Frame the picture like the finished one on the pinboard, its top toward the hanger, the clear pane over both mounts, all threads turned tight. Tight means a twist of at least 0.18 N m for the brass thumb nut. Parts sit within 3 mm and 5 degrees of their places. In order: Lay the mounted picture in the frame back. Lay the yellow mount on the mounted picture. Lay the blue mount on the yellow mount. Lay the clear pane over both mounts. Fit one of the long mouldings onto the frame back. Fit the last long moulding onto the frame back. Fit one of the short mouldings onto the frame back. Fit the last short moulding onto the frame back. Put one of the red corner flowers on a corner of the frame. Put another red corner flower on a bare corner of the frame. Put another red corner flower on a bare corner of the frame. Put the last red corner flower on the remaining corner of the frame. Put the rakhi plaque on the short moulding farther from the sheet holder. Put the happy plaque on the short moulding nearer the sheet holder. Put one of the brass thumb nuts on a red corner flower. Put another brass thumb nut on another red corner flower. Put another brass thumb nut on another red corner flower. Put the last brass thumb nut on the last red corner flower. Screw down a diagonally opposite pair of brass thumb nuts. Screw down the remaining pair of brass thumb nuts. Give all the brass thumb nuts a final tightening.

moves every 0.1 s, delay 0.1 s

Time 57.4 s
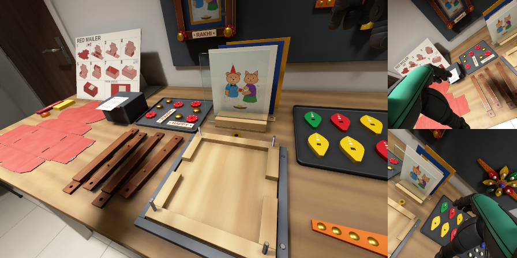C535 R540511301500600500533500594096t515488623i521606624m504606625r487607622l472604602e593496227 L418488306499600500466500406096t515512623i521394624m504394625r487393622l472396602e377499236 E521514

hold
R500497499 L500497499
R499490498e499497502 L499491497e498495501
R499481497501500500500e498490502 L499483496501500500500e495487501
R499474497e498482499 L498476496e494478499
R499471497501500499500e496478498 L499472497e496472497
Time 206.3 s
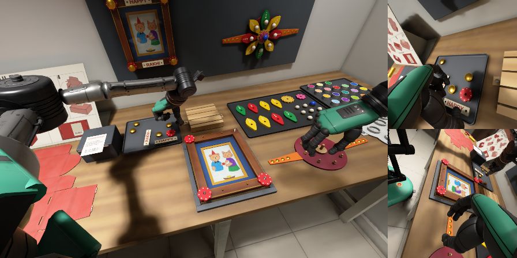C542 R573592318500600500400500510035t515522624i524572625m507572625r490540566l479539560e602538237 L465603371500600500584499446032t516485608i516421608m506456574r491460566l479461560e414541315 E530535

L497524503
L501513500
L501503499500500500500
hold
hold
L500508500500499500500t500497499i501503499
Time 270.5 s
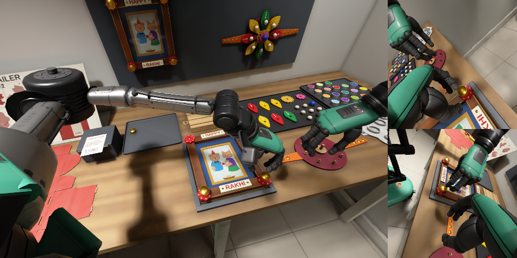C542 R573592319500600500400500510035t515522624i524572625m507572625r490540566l479539560e602538237 L532599315499600501401499489030t516477625i524432626m506432626r490458557l478459552e427541320 E530535

L441499533500483500500r500503504l501502506e445496474
L442500533500482500500r500501505e451496471
L442500532500482500500m500500499l500500502
L442500532500483501500r500499503l500500502
L442500533500483501500i500501500r500500502
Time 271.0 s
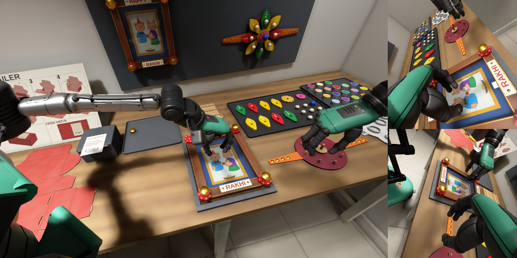C542 R573591318500600500400500510035t515522624i524572625m507572625r490540566l479539560e602538237 L503598331500600501408501460032t515477625i524430626m506430625r490460564l478460558e400539307 E530535

L442500533500483501500
L442499533500483500500
L442499533500483500500
L442500533500483500500
L442500533500482501500
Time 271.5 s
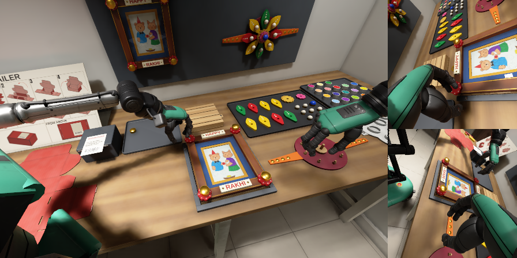C542 R573591318500600500400500510035t515522624i524572625m507572625r490540566l479539560e602538237 L474598348500600501424500435032t515477625i524430626m506430625r490460566l478460559e385538290 E530535

L442499533500482501500e488501480
L442499533500483501500
L443500533500483500500
L443499533500483500500
L442500532500483500500
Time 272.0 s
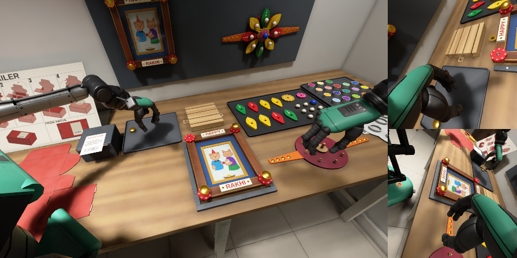C542 R573591318500600500400500510035t515522624i524572625m507572625r490540566l479539560e602538237 L445598364500600500446500416032t515477625i524430626m506430625r490460566l478460559e379536279 E530535

L443500532501483500500
L447504530501484501500
L465514520500489501500
L483522510500495501500
L496518502
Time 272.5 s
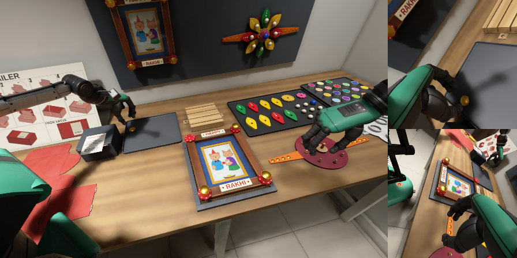C542 R573591318500600500400500510035t515522624i524572625m507572625r490540566l479539560e602538237 L422601377500600499468499405032t515477625i524430626m506430625r490460566l478460559e379536279 E530535

L500508500
L501500499501500500500
hold
hold
L500509502
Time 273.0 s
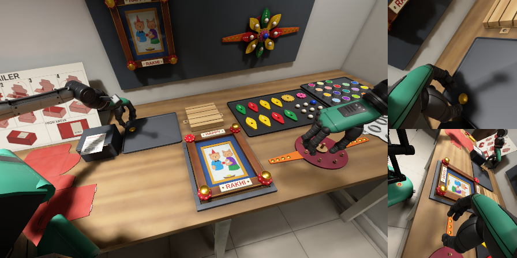C542 R573591318500600500400500510035t515522624i524572625m507572625r490540566l479539560e602538237 L421604377500600500469500405032t515477625i524430626m506430625r490460566l478460559e380536280 E530535

L500518503500501500500
L500523503
L500522502500501499500
L500518501
L500514500
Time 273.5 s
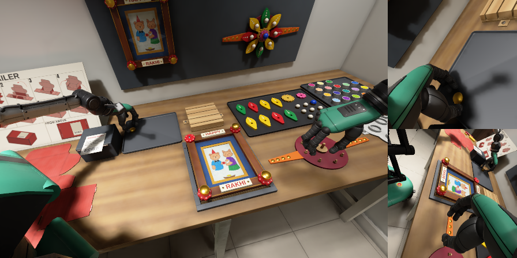C542 R573591318500600500400500510035t515522624i524572625m507572625r490540566l479539560e602538237 L421613379500600500468500405032t515477625i524430626m506430625r490460566l478460559e381537283 E530535

L500507500
hold
hold
Lt500496499i500505499m500502500
Lt500494499i500507499m500504500
Lt500494500
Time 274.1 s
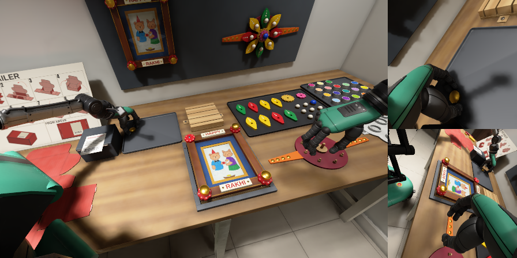C542 R573591318500600500400500510035t515522624i524572625m507572625r490540566l479539560e602538237 L421616379500600500468500405031t515476625i524432626m506430625r490460566l478460559e382537284 E530535

Li500504500m500504500
Lt500495500i499504500m500504500
Lt500494499i499504500m500504500
Lt500497499i499500500m500500501
Lt501492498i500501499m500501499r500499499
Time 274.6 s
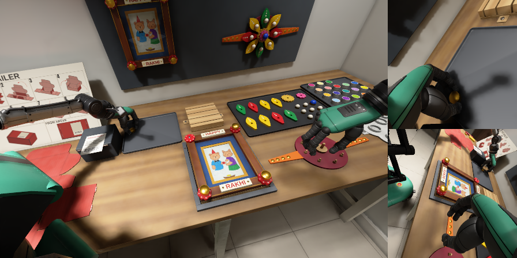C542 R573591318500600500400500510035t515522624i524572625m507572625r490540566l479539560e602538237 L421616379500600500468500405021t515473625i524438625m506436625r490460566l478460559e381537284 E530535

Lt501488497i500503499m500503498r500500497l501500497
hold
L500498500t501490498i499504499r500500497
L500486501t500491498m500504499r500500497l501500498
L501471500r500500497l501500498
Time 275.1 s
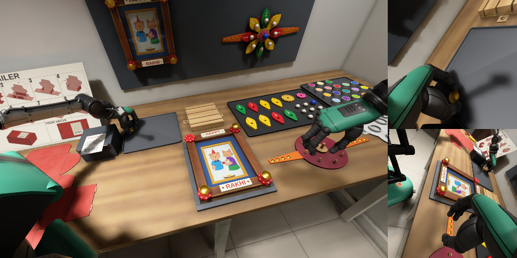C542 R573591318500600500400500510035t515522624i524572625m507572625r490540566l479539560e602538237 L421616379500600500468500405019t515471624i524438625m506435625r490460563l479460557e381537284 E530535

L506457498501503500500r500500497l500500498
L513453494500506500500t500493498r500500497l500500498
L532465488500515500500t501492498l500500498
L549483482500523500500r499499498l500499498
L561497478500528500500
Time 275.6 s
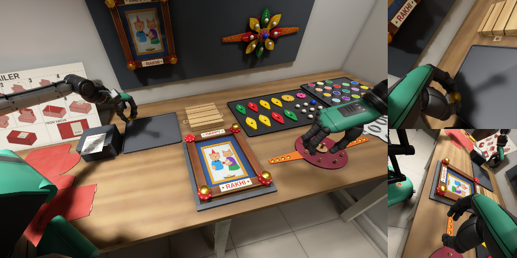C542 R573591318500600500400500510035t515522624i524572625m507572625r490540566l479539560e602538237 L427598376500600501459501409020t515471624i524438625m507435625r491460558l479460553e380535280 E530535

L562500477499529500500l500499499
L562500477500529500500t500493498r500498499l500499499
L561499477500529500500t500492498
L561500477500528500500t500493498
L561500477499528499500i500503499
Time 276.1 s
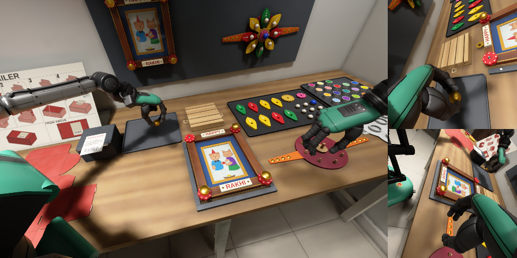C542 R573591318500600500400500510035t515522624i524572625m507572625r490540566l479539560e602538237 L457598365500600501421500439020t515471624i524438625m507435625r490458557l478459552e384537288 E530535

L558501478499527499500t500494499m500503499r500500501l500500501
L551502481500524499500e523504527
L534509487500516500500t500493498m499504498
L516515494500508500500t500492498
L504514498
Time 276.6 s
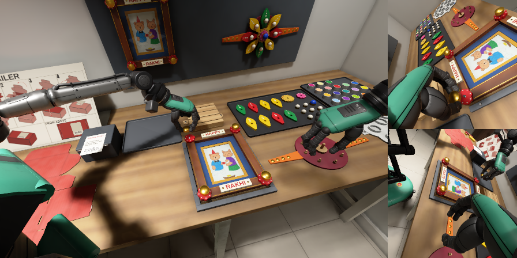C542 R573591318500600500400500510035t515522624i524572625m507572625r490540566l479539560e602538237 L483600355500600500402500478020t515471624i524438625m506435625r490458557l478458552e395540302 E530535

Lr500499499
hold
Li499503499l501500499
Lt500492498
L499501499
L498504498l500500499
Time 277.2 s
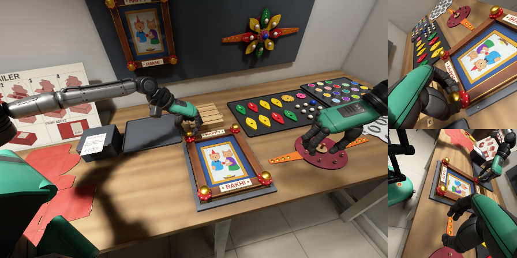C542 R573591318500600500400500510035t515522624i524572625m507572625r490540566l479539560e602538237 L484603355500600500402500479019t515471624i524439625m506435625r490457557l478458552e395540302 E530535

L498506497500500499500
L499505498
L500504499
L500503500
L500503500
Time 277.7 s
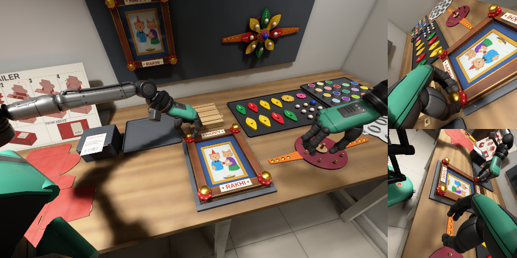C542 R573591318500600500400500510035t515522624i524572625m507572625r490540566l479539560e602538237 L484605354501600500402501479019t514471624i524439625m506435625r490457557l478459551e395541301 E530535

hold
L500500500500504500500
L499500501500512500500
L499500501500524500500
L499500501500536500500t499494499
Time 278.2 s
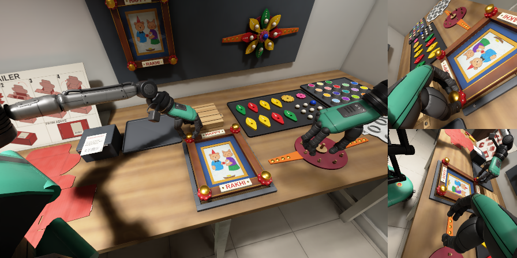C542 R573591318500600500400500510035t515522624i524572625m507572625r490540566l479539560e602538237 L484606354501600500401501486019t515471624i524438625m506435625r490457557l478459551e395541302 E530535

L500500501500546500500e528506522
L500500501500552500500t498493498i499505499m501505498
L500500501500555500500
L500500501500556500500e547505525
L500500501500552500500
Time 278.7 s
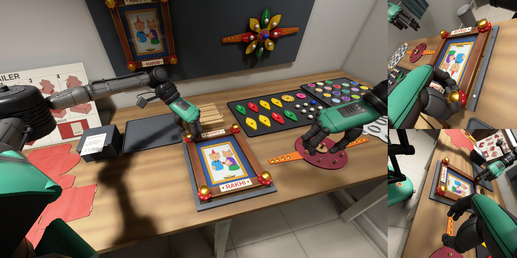C542 R573591318500600500400500510035t515522624i524572625m507572625r490540566l479539560e602538237 L483606354501600499419501558019t515470624i524438625m506435625r490457557l478459551e410544312 E530535

L501499501500545501500
L501499500500532501500
hold
L500500500500505500500
hold
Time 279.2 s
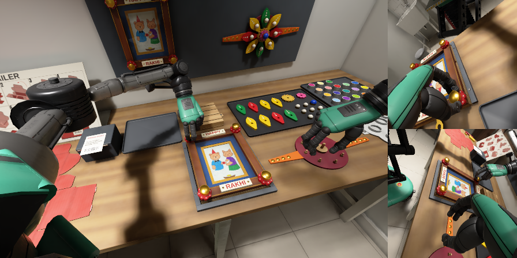C542 R573591318500600500400500510035t515522624i524572625m507572625r490540566l479539560e602538237 L483605354501600499470501595019t515471624i524439625m507436624r490457557l478459551e426545319 E530535

Lt498494499i500502499m499502499l500500501
R498500500500498500500 Lt499496499
R490501498500488500500 L501500500501501501500t500498500i500501500m500501500l501500500
R479502496500475500500 L501500500501502500500t500501500i499500500m501500500l500500499
R467503493500462500500 L500500500500501500500t500501500i500499500m501499500
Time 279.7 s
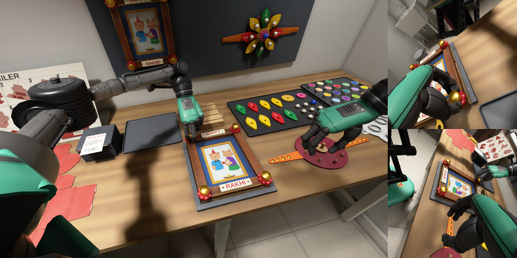C542 R572591318500600500400500504035t515522624i524572625m507572625r490540566l479539560e601538238 L483605355500600499471501596020t515471624i524438625m506435624r490457557l478459551e426545319 E530535

R459504492500453500500e468500534 L500500500500499500500t499502500i500498500m500498500
R455504491500448500500e463498534 L500499500t500502500i500497500m500497500
R454504491500446500500e459497533 L500499500500497500500t500505500i500492500m500494500r500501501l501500501
R454504490500447500500e458499530 L499499500500489500500i500492500r500502503l500501503
R457504491500450500500e460499525 L499499500500478500500r500501503l501502506
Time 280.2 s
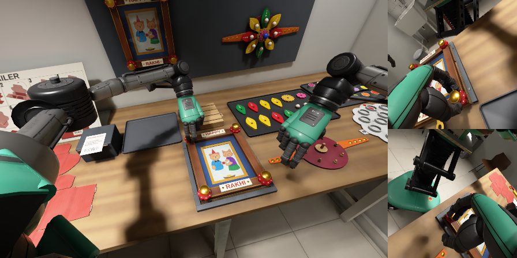C542 R550593313499600500433500425035t515522624i524572625m507572625r490540566l479539560e582539256 L483605355500600499469501595030t515476625i524432625m507430625r490458557l478459551e425545319 E530535

R466507493500461499500e468500517 L499499500500465500500i500498500m500499501r500501507l500501504e469496489
R477510495500474499500 L500500499500456500500r500501505
R489508497500487500500 L500499499500451500500r500501505l500500502
L500499499500449500500
L500499500501449499500
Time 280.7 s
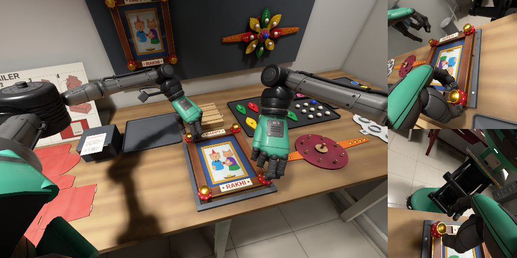C542 R538597311500600500478500403035t515522624i524572625m507572625r490540566l479539560e572539261 L483605355499600500422500562035t515478625i524428625m507428626r490460564l478460556e412544313 E530535

L500498500501449499500l501500502
R500499500500500500500 L500499500501450499500
L500499499500452499500
L501499499500454499500l500501501
L501499499500456499500
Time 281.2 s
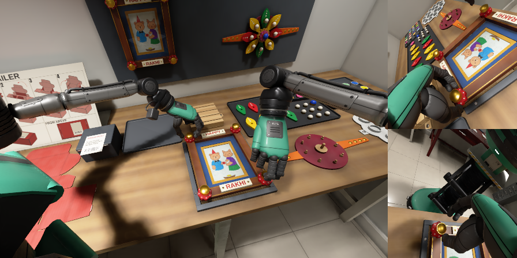C542 R538597311500600500478500402035t515522624i524572625m507572625r490540566l479539560e572539261 L483605355499600500402499481035t515478625i524428625m507428626r490460566l479460559e395541302 E530535

L501499499500457500500
L500500500500456500500
L500499501500455500500e505499506
L500499501501452500500
L500498501501450500500
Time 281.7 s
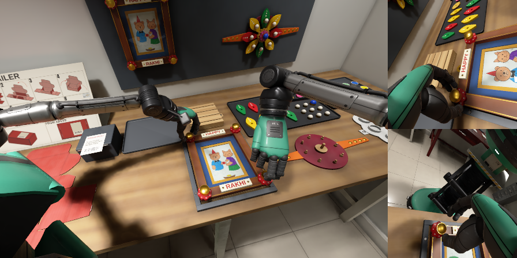C542 R538597311500600500478500402035t515522624i524572625m507572625r490540566l479539560e572539261 L483605355500600500442500419035t515478625i524428625m507428626r490460566l479461560e393540300 E530535

L501500500500448500500
L500499501500448500500e534506527
L500500501499448501500
L500500501499448501500
L500500499499449501500
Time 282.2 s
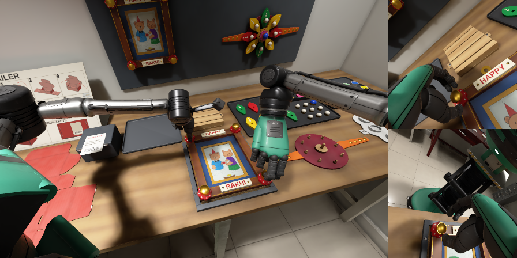C542 R538597311500600500478500402035t515522624i524572625m507572625r490540566l479539560e572539261 L483605355502600501524501403035t515478625i524428625m507428626r490460566l479461560e406543310 E530535

L500500499499451502500e541507518
L500499499499459502500
L500499500499469501500
L500500499499483501500
L500500499500493501500
